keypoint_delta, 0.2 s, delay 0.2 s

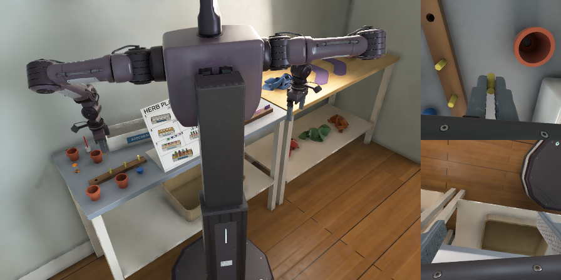R 352 787 1260, 0 100 0, -62 0 -79, 110. L -520 887 1162, 0 100 0, -40 0 92, 9. Base. Camera 985, -2 59 81, 100 4 0

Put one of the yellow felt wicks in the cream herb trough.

R501500499499500500499499500 L519475609502500497498500505 B500500500
